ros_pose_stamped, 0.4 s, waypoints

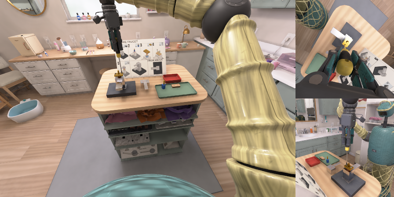R 772 115 302, 0 0 -100, 90 43 0, 31. Base. Camera 132 -34 463, 76 -2 -65, -4 -100 -2
pose: {position: {x: 0.7717, y: 0.1154, z: 0.3023}, orientation: {x: 0.535, y: 0.845, z: 0.000, w: 0.002}}
gripper: {position: 0.0306}
base: {forward: 0.0000, left: 0.0000, turn_left: 0.000}

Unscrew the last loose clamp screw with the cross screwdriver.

pose: {position: {x: 0.7736, y: 0.1151, z: 0.3011}, orientation: {x: 0.138, y: 0.990, z: 0.000, w: -0.003}}
gripper: {position: 0.0000}
base: {forward: -0.0001, left: 0.0000, turn_left: 0.000}
